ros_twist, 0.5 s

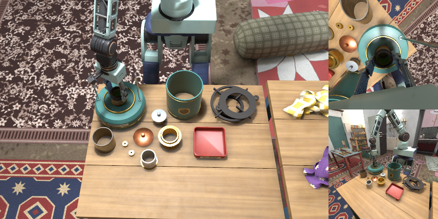R 364 -234 128, 0 0 -100, -48 -88 1, 57. Base. Camera 1042 11 1134, -51 -4 -86, -4 100 -3

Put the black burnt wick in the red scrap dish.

twist: {linear: {x: -0.001, y: 0.002, z: 0.121}, angular: {x: 0.00, y: 0.00, z: 0.00}}
gripper: {position: 0.053}
cmd_vel: {linear: {x: 0.000, y: 0.000}, angular: {z: 0.000}}
